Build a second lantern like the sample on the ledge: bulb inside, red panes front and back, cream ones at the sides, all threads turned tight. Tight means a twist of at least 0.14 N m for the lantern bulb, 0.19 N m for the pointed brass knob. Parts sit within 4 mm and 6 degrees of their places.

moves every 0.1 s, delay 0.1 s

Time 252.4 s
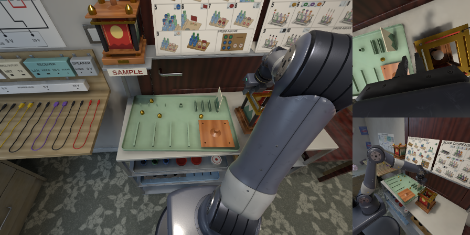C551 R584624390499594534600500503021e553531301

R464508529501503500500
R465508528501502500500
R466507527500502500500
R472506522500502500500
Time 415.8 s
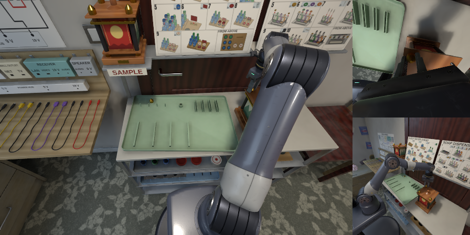C551 R595625394500600500594500535024e561545319

R500499499501553500500
R500499499501553500500
R500499499500553501500
R500499499500553501500
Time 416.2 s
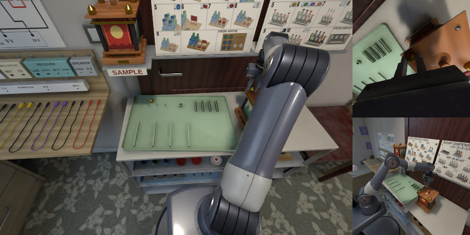C551 R595625394500600500590500457024e561545319

R500499499500553500500
R500499499500553500500
R500499499500553500500
R500499499501552500500
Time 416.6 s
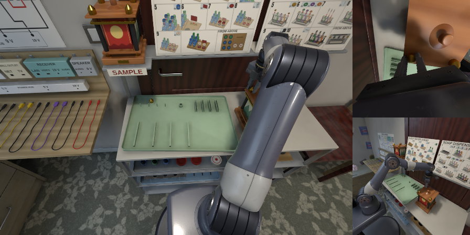C551 R595625394500600500533500405024e561545319

R500499499501549500500
R500499499500532500500
hold
hold
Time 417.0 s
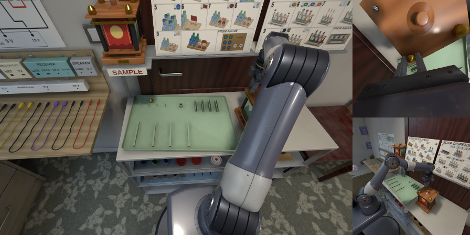C551 R595625394500600500476500403024e561545319

R500499499500500500500
R500499499500500500510
R500499499500500500507
hold
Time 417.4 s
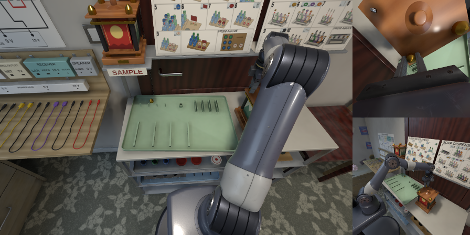C551 R595625394500600500476500403033e561545319

hold
R500500499500496500500
R500500499500478500500
R500499499500458500500
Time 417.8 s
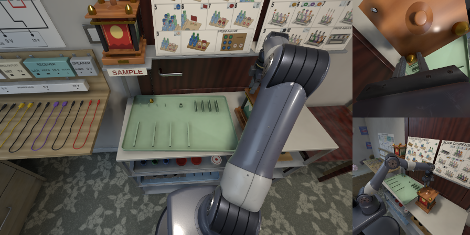C551 R595625394500600500482500402031e561545319

R500499499500449500500
R500499499500447500500
R500499499500447500500
R500499499500447500500
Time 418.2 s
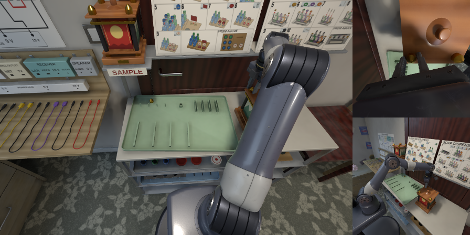C551 R595625394500600500555500416031e561545319

R500500499500447500500
R500500499500447500500
R500499499500447500500
R500499499500447500500
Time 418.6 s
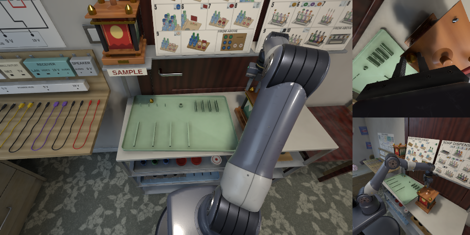C551 R595625394500600500598500480031e561545319

R499499499500447500500
R499499499501447500500
R500499499501447500500
R501499499500447499500
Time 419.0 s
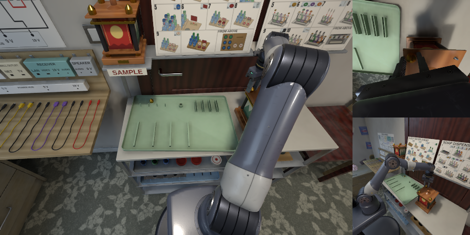C551 R595625394499600500582500557031e561545319

R500500499500447499500
R499500499500447500500
R500499499500447500500
R500499499500447500500
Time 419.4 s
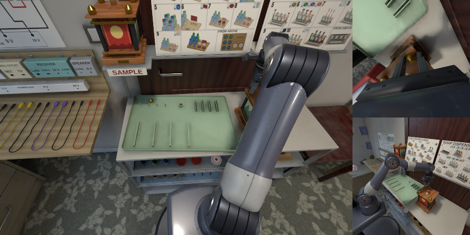C551 R595625394500600500518500598031e561545319

R500499499500447500500
R500499499501451500500
R500499499501469500500
hold
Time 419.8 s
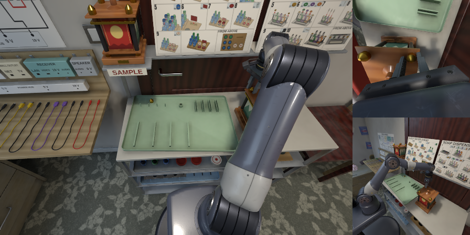C551 R595625394499600500447499585031e561545319

hold
R500500499500500500500
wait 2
R500499499500500500469
hold
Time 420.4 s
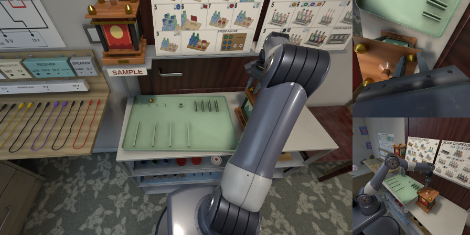C551 R595625394499600500444500583031e561545319

hold
R500499499
R500499499500504499500
R500499499500523500500
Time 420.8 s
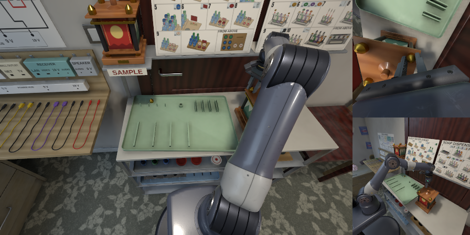C551 R595625394499600500444500583024e561545319

R500499499500544500500
R500499499500554500500
R500499499500555500500
R500499499500554500500
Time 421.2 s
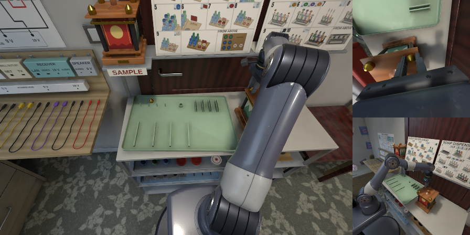C551 R595625394500600500505500600024e561545319

R500499499500555500500
R500499499500555500500
R500499499500555501500
R500499499500556501500
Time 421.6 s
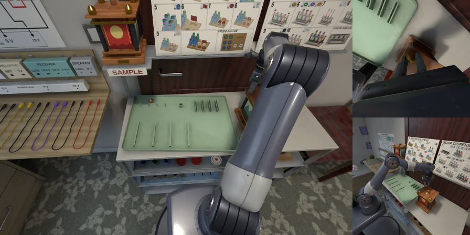C551 R595625394500600500576500565024e561545319

R500499499500555500500
R500499499500556500500
R500499500501553500500
R500499499500533500500
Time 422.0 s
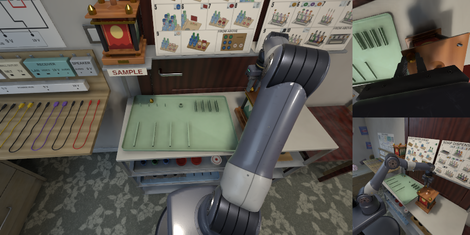C551 R595625394500600500599500488024e561545319

R500499499500512500500
hold
hold
R500499499500519500500
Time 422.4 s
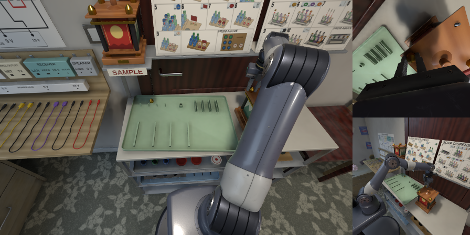C551 R595625394500600500595500469023e561545319

R500499499500537500500
R500499499500544500500
R500500499500542500500
R500500499500527500500
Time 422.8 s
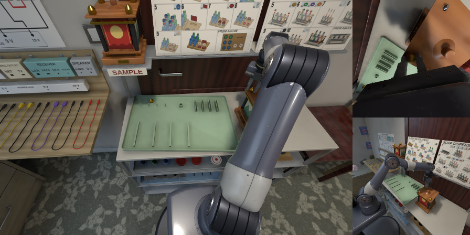C551 R595625394500600500569500427024e561545319

hold
hold
hold
hold
R500499499500512500500
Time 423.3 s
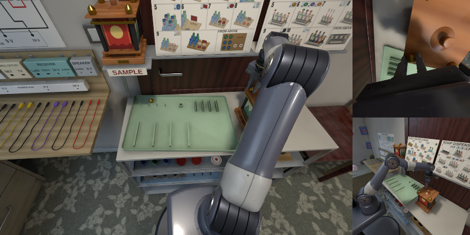C551 R595625394500600500557500417024e561545319

R500499499500522500500
R500499499500516500500
R500499499501506500500
hold
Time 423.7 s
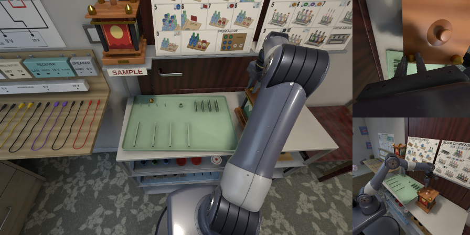C551 R595625394500600500539500408023e561545319

hold
R500499499500523500500
R500499499500542501500
R500499499500531501500
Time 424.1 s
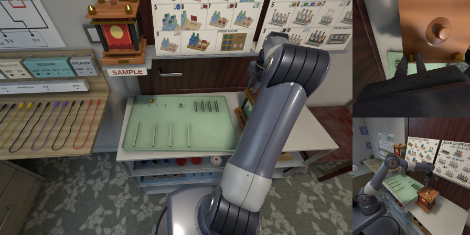C551 R595625394500600500517500401024e561545319

R500500499500512500500
hold
hold
R500500499500500500510
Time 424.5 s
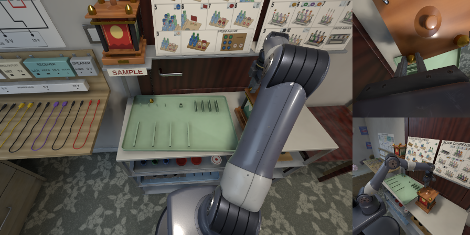C551 R595625394500600500499500400024e561545319

hold
R500499499
hold
hold
hold
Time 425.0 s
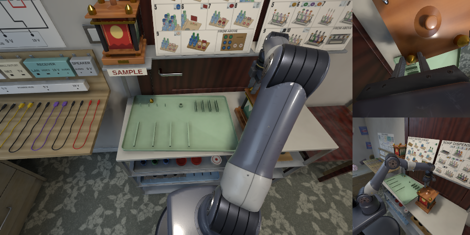C551 R595625394500600500499500400034e561545319

R500487499501500500503
R497476499
R482481499500495497500
R464495499500489495500
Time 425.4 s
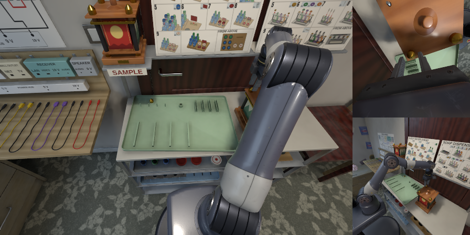C551 R592619394501600500501500400037e559543317

R453505499501486493500
R450510498501485493500
R449513498501485493500
R449513499502485493500
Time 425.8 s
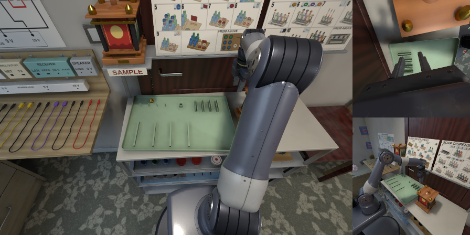C551 R571623394512599503523500403037e547537314

R449512500502485493500
R449512500503485494500
R449513499503484494500
R448513499503484494500
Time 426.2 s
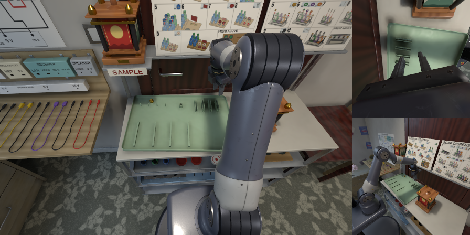C551 R549628394521597510546500411037e537535311

R449512500504485495500
R449512500504485495500
R448512500505485495500
R447512501505485495500
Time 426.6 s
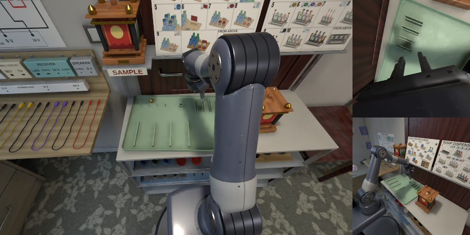C551 R526634395525594521565500424037e527536311

R448512501505484495500
R448513501505484495500
R447512500506485496500
R447513501506485497500
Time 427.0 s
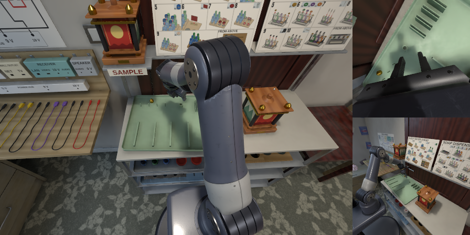C551 R503640396526590535581499441037e516539311

R448514502506485497500
R450516505506485497500
R454522511506486498500
R458528516505488499500
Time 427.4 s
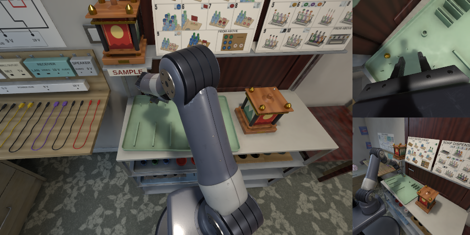C551 R481647399521585547592499460037e504545315

R461532520505489499500
R464532520505490499500
R471527517504491499500
R479519513503493500500
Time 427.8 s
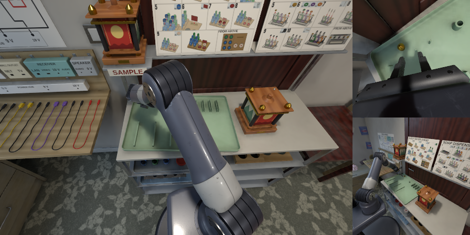C551 R466661407516582555597499474037e494558322

R489510507
hold
R501499499501500500500
hold
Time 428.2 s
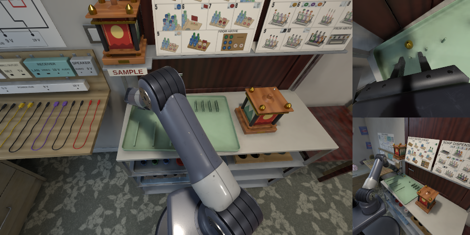C551 R462664409514581557597500477037e492561323

hold
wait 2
R502498500
R503498500
hold
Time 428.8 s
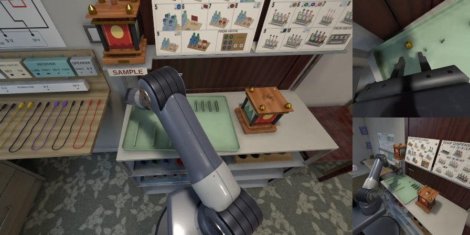C551 R463664409514581557597500477037e492561323

hold
hold
R503501508
R505504517
R506506521499500501500
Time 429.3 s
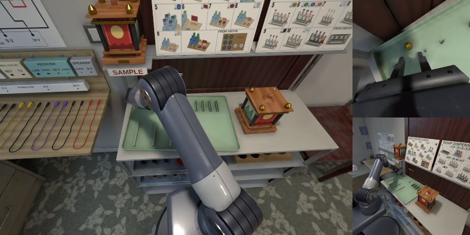C551 R464664412514581557597500477037e493563326

R506505521
R505504517
R504503512
R502501505
